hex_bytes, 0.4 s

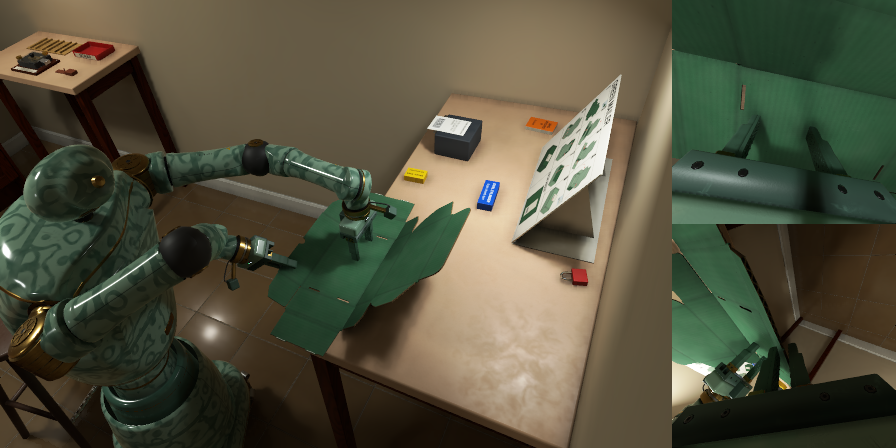R -235 959 852, 78 62 10, -61 71 34, 14. L -49 968 905, 1 100 -1, -50 0 -87, 65. Base. Camera 983, -8 69 71, 99 12 0

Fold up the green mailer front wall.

7F974E7F676080A855F3680F7F771B8048057F4692800800800
